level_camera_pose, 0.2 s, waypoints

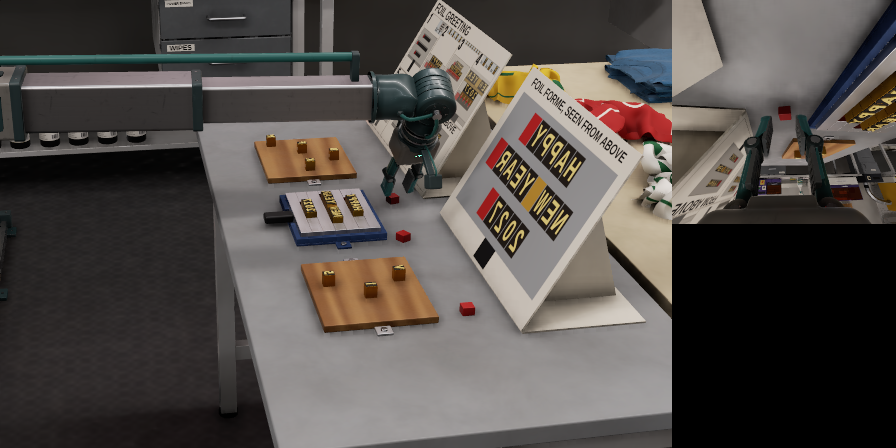R 123 767 1844, -19 87 45, -93 0 -38, 30. Base. Camera 808, 1 42 91, 100 -2 0
R531692711481587545407500462030 B500500500

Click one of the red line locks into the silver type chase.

R531689712500590543400500501030
